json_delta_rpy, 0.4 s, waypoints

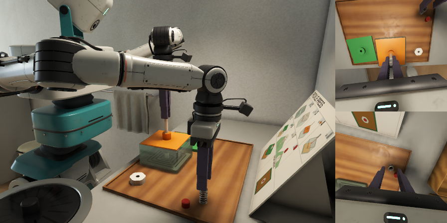R 578 -128 75, 0 0 -100, 0 -100 0, 45. L 397 54 183, 3 2 -100, 0 -100 -2, 11. Base. Camera 672 -619 390, -36 90 -26, 93 37 0

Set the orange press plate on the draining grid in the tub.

{"right": {"position": {"x": -0.1, "y": -0.2, "z": 0.1}, "rotation": {"roll": 0.0, "pitch": -0.1, "yaw": 0.0}}, "left": {"position": {"x": 1.4, "y": 1.0, "z": -24.0}, "rotation": {"roll": -1.1, "pitch": 1.1, "yaw": 0.0}, "grip": 0.00}}
